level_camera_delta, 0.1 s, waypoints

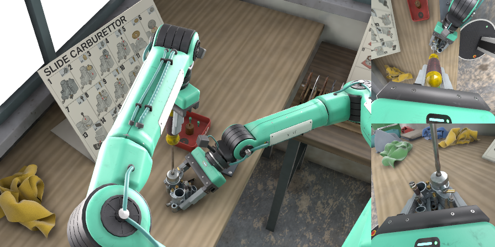R -30 1034 647, -77 47 -44, -49 0 87, 75. L -40 774 662, -8 99 -8, 71 1 -70, 31. Base. Camera 1053, -1 76 65, 100 1 0

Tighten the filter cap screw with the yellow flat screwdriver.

R500501500501500500490 L500501500499577499469 B500501500
